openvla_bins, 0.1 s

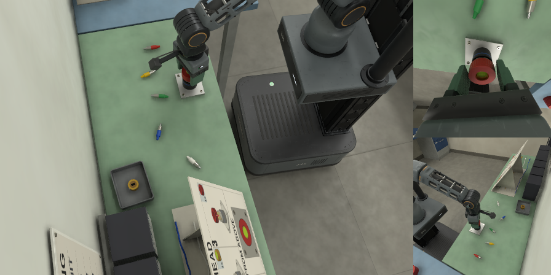R -46 -186 1089, -5 39 92, -57 -77 29, 54. Camera 1009, 5 -38 -92

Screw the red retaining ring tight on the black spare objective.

128 128 128 129 122 113 163
